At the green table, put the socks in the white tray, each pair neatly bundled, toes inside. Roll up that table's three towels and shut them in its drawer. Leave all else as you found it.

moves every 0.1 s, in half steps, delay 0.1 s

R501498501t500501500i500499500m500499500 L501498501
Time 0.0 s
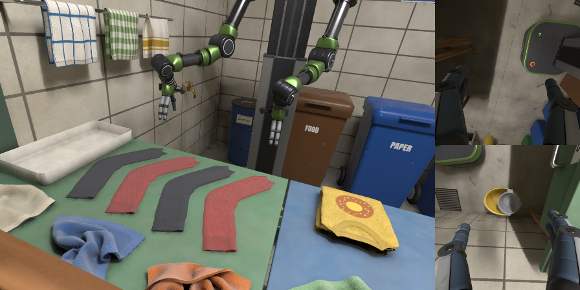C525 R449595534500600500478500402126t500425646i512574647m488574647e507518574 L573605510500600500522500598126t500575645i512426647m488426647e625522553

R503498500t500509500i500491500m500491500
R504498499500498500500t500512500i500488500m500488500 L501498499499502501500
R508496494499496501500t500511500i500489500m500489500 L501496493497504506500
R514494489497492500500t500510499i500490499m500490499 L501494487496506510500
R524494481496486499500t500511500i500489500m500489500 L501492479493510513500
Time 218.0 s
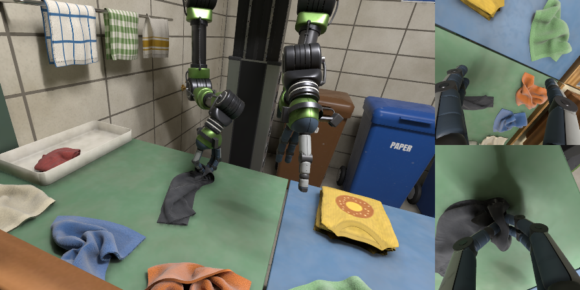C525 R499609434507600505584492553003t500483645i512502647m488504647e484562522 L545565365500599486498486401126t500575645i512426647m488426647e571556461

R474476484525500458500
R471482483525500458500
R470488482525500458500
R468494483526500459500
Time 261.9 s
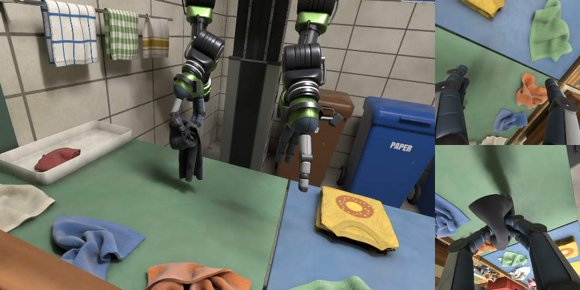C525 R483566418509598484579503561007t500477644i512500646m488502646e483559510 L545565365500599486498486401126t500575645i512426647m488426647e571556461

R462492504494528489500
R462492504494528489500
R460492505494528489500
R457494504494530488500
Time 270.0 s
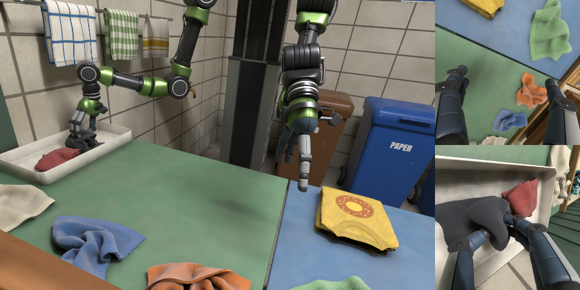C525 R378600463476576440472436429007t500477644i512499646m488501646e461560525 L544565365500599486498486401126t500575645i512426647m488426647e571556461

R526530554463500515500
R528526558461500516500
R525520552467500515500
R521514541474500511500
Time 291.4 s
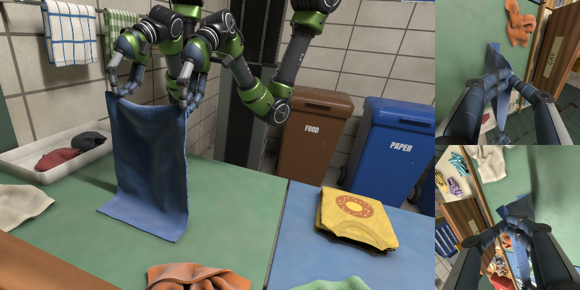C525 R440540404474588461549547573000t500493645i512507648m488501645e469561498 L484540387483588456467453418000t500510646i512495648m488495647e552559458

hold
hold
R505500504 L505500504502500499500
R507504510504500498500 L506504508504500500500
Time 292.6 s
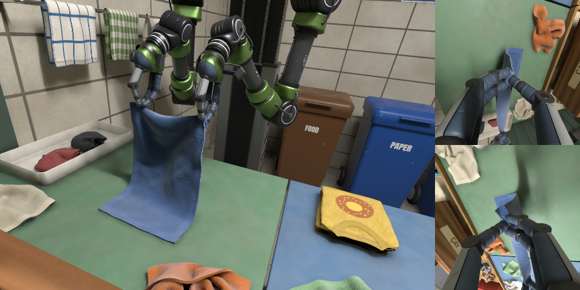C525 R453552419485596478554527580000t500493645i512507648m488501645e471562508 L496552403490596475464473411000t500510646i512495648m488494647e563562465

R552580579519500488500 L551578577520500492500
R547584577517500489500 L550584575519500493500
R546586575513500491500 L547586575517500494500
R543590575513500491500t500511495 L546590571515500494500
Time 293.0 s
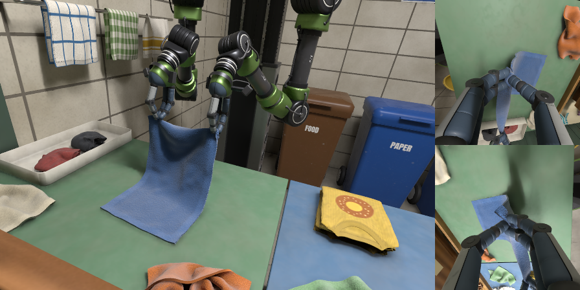C525 R461565432491599487555515582000t500493645i512507648m488501645e470561525 L504566415494599486463485408000t500509646i512495648m488494647e577562472

R543592575512500492500 L542590573513500495500
R540592574512500492500 L541592571513500495500
R540592574512498492500 L539592572513500495500
R538592573512500492500 L539594572513500495500
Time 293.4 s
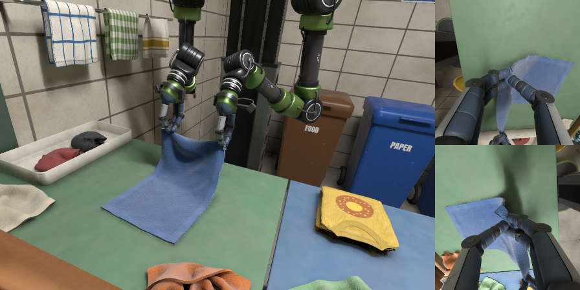C525 R468580444496600494556508583000t500493645i512507648m488501645e465558541 L511581427497600493463492407000t500509646i512495648m488494647e592560478

R536594574510500493500 L538594573512500496500
R535594572510500493500 L537594571512500496500
R533592568508500494500 L535592568510500497500
R530586563508500494500 L532586562509500495500
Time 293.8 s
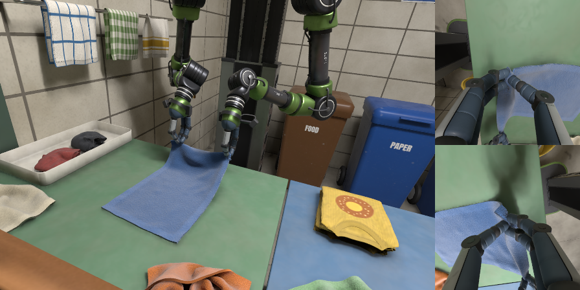C525 R474596455500600499556501583000t500493645i512507648m488501645e458552552 L517596438500600499463499407000t500509646i512495648m488494647e604557480

R526572554507500496500 L527572552507500496500
R519558542505500497500 L521558541505500497500
R513540529 L513540529
R507524519 L509524518
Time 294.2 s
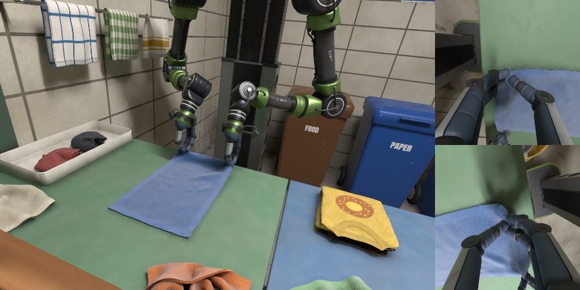C525 R477606463501600502556497583000t500493645i512507648m488501645e451549555 L520606446501600502463502407000t500509646i512495648m488494647e610554478

L505512509503500501500
R502504504 L502504504
hold
hold
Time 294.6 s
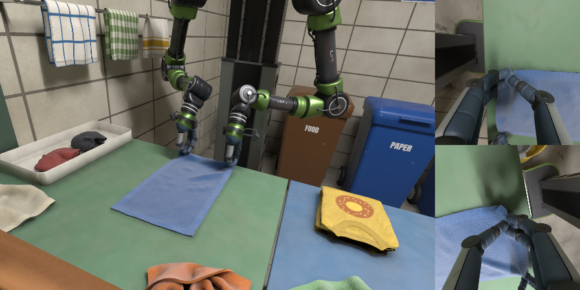C525 R478608464502600503556497583000t500493645i512507648m488501645e450549555 L521608447501600503463503407000t500509646i512495648m488494647e611554478

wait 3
R499500498 L498500501
L497500499
hold
hold
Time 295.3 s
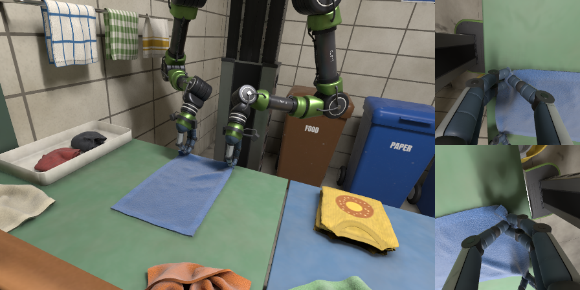C525 R477608464502600503556497583000t500493645i512507648m488501645e451549555 L521608447501600503463503407000t500509646i512495648m488494647e611554478

hold
R502506504i500488495 L502506504t500486494
R503512505t500504497i500494496m500502499 L503512505t500492496i500505496m500504497
R505516509t500493499i500506498m500513501 L505516509t500505498i500493498m500492499
R505516509t500485501i500514499m500520502 L505516509t500513499i500485498m500485499
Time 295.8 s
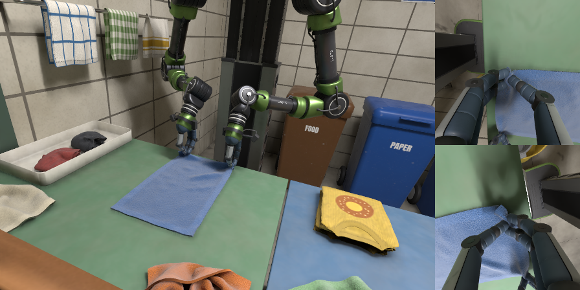C525 R478609464502600503556497583000t500493644i512508647m488504644e450549555 L521609447501600503463503407000t500509645i512493647m488493647e611554478

R502512508t500483501i500515499m500518502 L504512507t500515500i500484499m500484500
Rt500488501i500511500
Rt500495500i500505500 Lt500504500m500495500
Lt500501500i500498500m500499500
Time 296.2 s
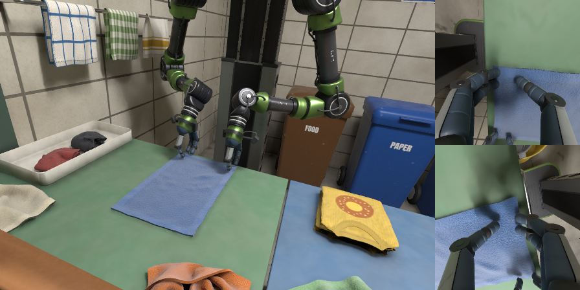C525 R478611465502600503556497583028t500477645i512522646m488521647e449548556 L521611448501600503463503407028t500523645i512478646m488478646e612554477

R502500499
hold
R502498499 L500498500
R499492498 L499492498
R498476496500498500500 L500476496498500501500
R495456491498498501500 L497456490
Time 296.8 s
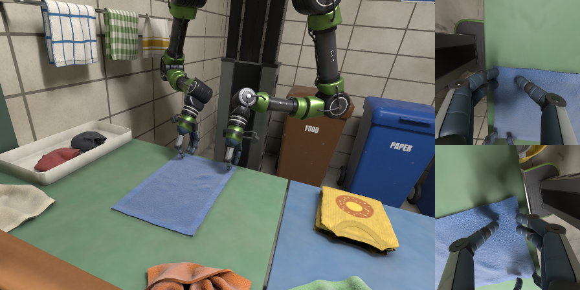C525 R478610465502600503556497583028t500477645i512522646m488522647e449549556 L521610448501600503463503407029t500523645i512478646m488478646e612554477

R491442482498496501500 L494442480496500500500
R484438470496496502500 L490438467
R476444449498494501500 L482446448
R468454429498494501500 L473454426498500501500
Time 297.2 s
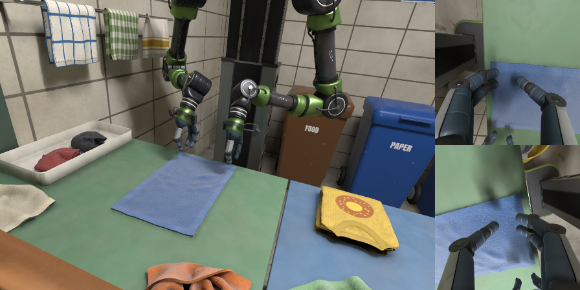C525 R476600461501600501554498584028t500477645i512522646m488522647e454550555 L520601443501600501463502407029t500523645i512478646m488478646e609555479

R457464408498494501500 L464464404
R448472390496492502500 L456470385496500502500
R438478376496492502500 L452476372
R437482368498492501500 L448482365
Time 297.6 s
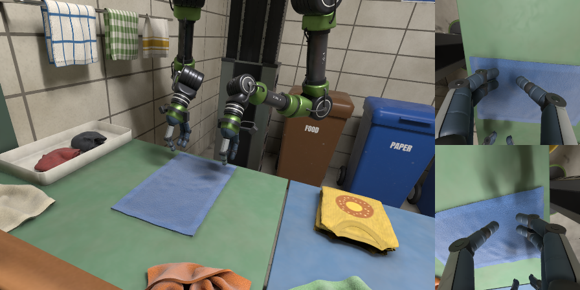C525 R468595445501600500550499587028t500477645i512522646m488522647e467557543 L513596427500600501463501407029t500523645i512478646m488478646e594560481

R437486368499492503500 L448486365
R438490372499492503500 L450492368
R441496377 L454498375
R442502384498494501500 L456504381
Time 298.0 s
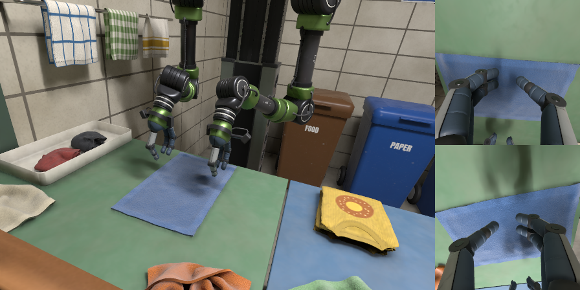C525 R458594423500600501546499589028t500477645i512522646m488522647e471562522 L505594405500600501463501407029t500523645i512478646m488478646e576562473

R446510386498494501500 L456510385
R447518388498494501500 L457516390
R448524392498494501500 L457524391498502501500
R449530393498494501500 L459530395
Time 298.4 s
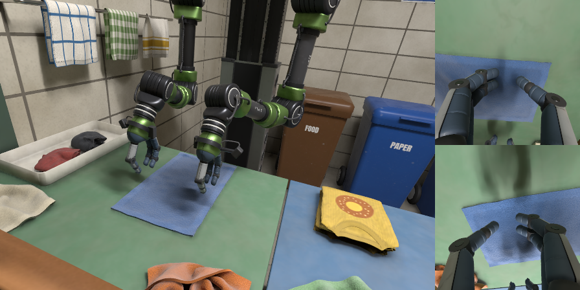C525 R449597405500600500543500590028t500477645i512522646m488522647e470562503 L497597386500600501463501407029t500523645i512478646m488478646e564561461

R453530405498494501500 L465530406
R461528421 L470528421
R472522442498496501500 L479522441
R483514462 L485516463498502501500
